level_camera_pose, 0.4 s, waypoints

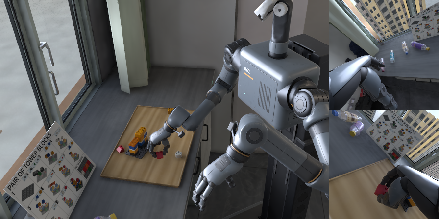R -104 1160 1291, -1 100 -2, -99 -1 -11, 25, tips 17 25 123, 25 67 124, 6 67 124, -13 40 60. L 89 817 733, 0 100 0, 91 0 42, 96, tips 17 13 122, 29 -106 123, 6 -107 125, -18 -107 121. Base. Camera 1240, -4 58 82, 100 7 0
R474790573499600498401499489025t500500500i500500500m500500500r500500500 L522704433500600500591500542096t500500500i500500500m500500500r500500500 B500500500

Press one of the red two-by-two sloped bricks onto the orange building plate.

R457781583499600499402499521011t504532488i499482494m500483493r500501498
